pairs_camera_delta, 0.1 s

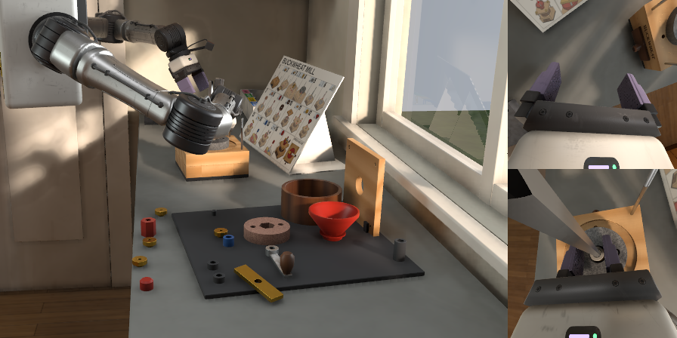R -120 -104 1835, -27 35 90, 95 -5 31, 33. L -177 -247 2064, 45 89 9, -36 27 -89, 94. Base. Camera 563, 2 -95 -30

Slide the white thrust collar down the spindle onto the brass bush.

R: position x=+9 y=-7 z=-18 rotation rx=-0.1 ry=+0.3 rz=-0.2 grip=+1 | L: position x=+1 y=+0 z=+0 rotation rx=+0.1 ry=+0.0 rz=-0.1 | base forward=+0 left=+0 turn_left=+0.0
